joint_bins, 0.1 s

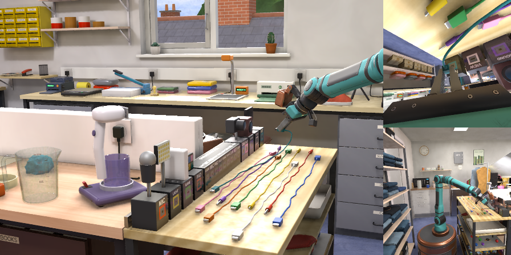R joints 25 -2 110 31 34 -45, 724 -240 88, 70 -1 -71, 1 100 0, 14. Base. Camera -344 1385 471, 68 -70 -19, -72 -69 -3

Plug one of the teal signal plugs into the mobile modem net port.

130 132 125 136 136 111 0 128 128 128
